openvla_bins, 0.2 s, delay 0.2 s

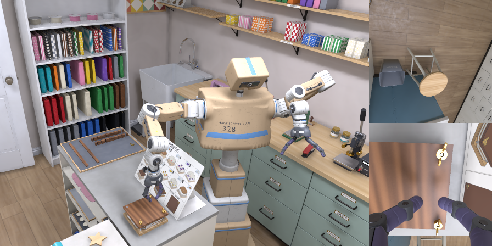R -150 364 1542, -5 88 48, 81 -24 53, 19, tips 0 -18 146, 0 18 147. L 563 162 1525, 9 99 8, 75 -1 -67, 126, tips 0 101 127, 0 -100 130. Base. Camera 2031, 5 -88 -48

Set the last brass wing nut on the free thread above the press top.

113 120 138 131 56 89 39 128 128 128 128 128 128 128 128 128 128 128 128 255 128 128 128 128 128 128 128 128 128
